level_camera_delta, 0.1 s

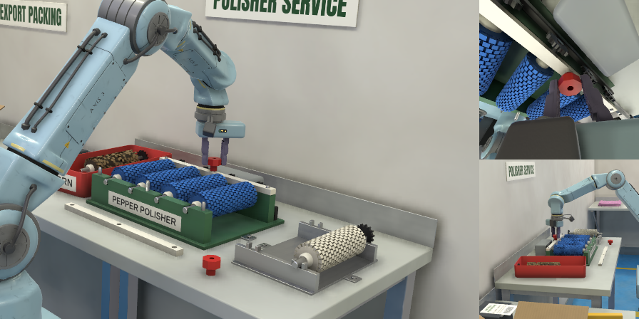R -49 303 1318, 0 100 1, 97 0 26, 30. Camera 404, 2 22 98, 100 -7 0

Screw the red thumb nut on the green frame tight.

R499500507500554500471
